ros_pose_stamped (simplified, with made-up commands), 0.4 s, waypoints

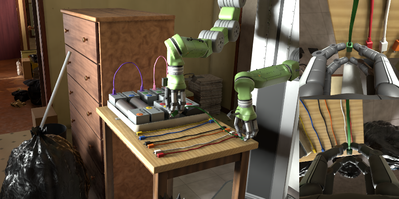R 601 -203 187, 0 0 -100, 61 79 0, 2, tips 19 -8 146, 18 10 146, -18 5 146, -18 -5 145. L 323 10 26, -13 9 -99, -55 -83 0, 15, tips 18 16 146, 18 -15 146, -18 -9 144, -18 9 144. Base. Camera 1674 410 636, -78 -54 -31, -56 83 0
right_pose: {position: {x: 0.6005, y: -0.2026, z: 0.1869}, orientation: {x: -0.321, y: -0.947, z: 0.000, w: 0.001}}
right_gripper: {position: 0.0016}
right_thumb: {thumb_x: 0.0185, thumb_y: -0.0079, thumb_z: 0.1463}
right_index: {index_x: 0.0184, index_y: 0.0097, index_z: 0.1464}
right_middle: {middle_x: -0.0184, middle_y: 0.0048, middle_z: 0.1457}
right_ring: {ring_x: -0.0184, ring_y: -0.0053, ring_z: 0.1454}
left_pose: {position: {x: 0.3228, y: 0.0096, z: 0.0263}, orientation: {x: -0.954, y: 0.288, z: 0.077, w: 0.023}}
left_gripper: {position: 0.0151}
left_thumb: {thumb_x: 0.0183, thumb_y: 0.0160, thumb_z: 0.1464}
left_index: {index_x: 0.0184, index_y: -0.0151, index_z: 0.1461}
left_middle: {middle_x: -0.0184, middle_y: -0.0092, middle_z: 0.1441}
left_ring: {ring_x: -0.0184, ring_y: 0.0089, ring_z: 0.1439}
base: {forward: 0.0000, left: 0.0000, turn_left: 0.000}

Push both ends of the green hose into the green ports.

right_pose: {position: {x: 0.6004, y: -0.2025, z: 0.1870}, orientation: {x: -0.321, y: -0.947, z: -0.001, w: 0.001}}
right_gripper: {position: 0.0000}
right_thumb: {thumb_x: 0.0185, thumb_y: 0.0101, thumb_z: 0.1369}
right_index: {index_x: 0.0184, index_y: -0.0164, index_z: 0.1318}
right_middle: {middle_x: -0.0184, middle_y: -0.0189, middle_z: 0.1317}
right_ring: {ring_x: -0.0184, ring_y: 0.0183, ring_z: 0.1314}
left_pose: {position: {x: 0.3304, y: 0.0045, z: 0.0299}, orientation: {x: -0.954, y: 0.288, z: 0.076, w: 0.023}}
left_gripper: {position: 0.0170}
left_thumb: {thumb_x: 0.0182, thumb_y: 0.0162, thumb_z: 0.1463}
left_index: {index_x: 0.0184, index_y: -0.0166, index_z: 0.1462}
left_middle: {middle_x: -0.0184, middle_y: -0.0154, middle_z: 0.1462}
left_ring: {ring_x: -0.0184, ring_y: 0.0157, ring_z: 0.1460}
